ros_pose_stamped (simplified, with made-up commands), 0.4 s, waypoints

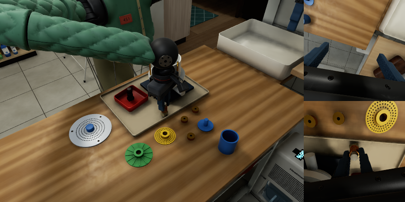R 666 -275 57, 0 1 -100, 21 -98 -1, 21. L 886 55 321, 0 0 -100, 0 100 0, 110. Camera 1071 -658 604, -56 46 -69, 67 75 -5
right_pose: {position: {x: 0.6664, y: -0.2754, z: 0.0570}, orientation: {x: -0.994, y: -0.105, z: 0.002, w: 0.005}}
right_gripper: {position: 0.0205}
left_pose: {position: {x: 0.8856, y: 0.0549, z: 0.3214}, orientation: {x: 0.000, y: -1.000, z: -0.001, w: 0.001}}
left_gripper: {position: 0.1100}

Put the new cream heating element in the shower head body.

right_pose: {position: {x: 0.6434, y: -0.2500, z: 0.2067}, orientation: {x: -0.999, y: -0.048, z: -0.001, w: 0.004}}
right_gripper: {position: 0.0115}
left_pose: {position: {x: 0.8852, y: 0.0552, z: 0.3218}, orientation: {x: 0.000, y: -1.000, z: -0.002, w: 0.001}}
